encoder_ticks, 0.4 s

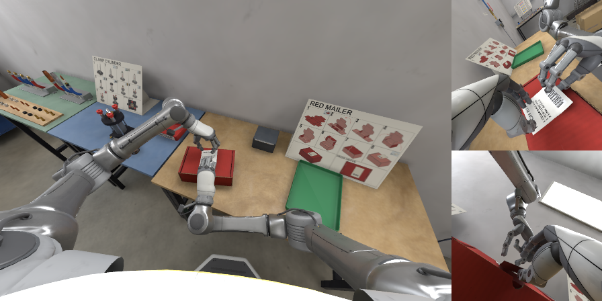R joints 33 5 -89 81 -70 -94 103, 511 126 113, 91 0 -40, 40 0 91, 23, tips 15 28 134, 26 68 135, 6 67 135, -11 44 71. L joints 39 42 -35 105 83 -77 -39, 591 145 116, 0 -2 -100, 1 100 -2, 34, tips 15 -26 134, 26 -76 135, 7 -76 135, -11 -44 72. Torso joints 777. Base. Head 6 50. Camera 132 10 671, 64 7 -77, 11 -99 0
2421,2100,1037,2969,1246,975,3221,23,15,28,134,26,68,135,6,67,135,-11,44,71,2493,2526,1646,3245,2992,1168,1603,34,15,-26,134,26,-76,135,7,-76,135,-11,-44,72,777,0,0,2048,2117,2616

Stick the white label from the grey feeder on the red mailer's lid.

2421,2100,1036,2968,1246,975,3221,19,16,32,134,26,67,135,6,68,135,-11,44,71,2495,2523,1644,3244,2989,1170,1605,34,14,-26,134,26,-76,136,7,-76,135,-11,-43,72,777,0,0,2048,2117,2616
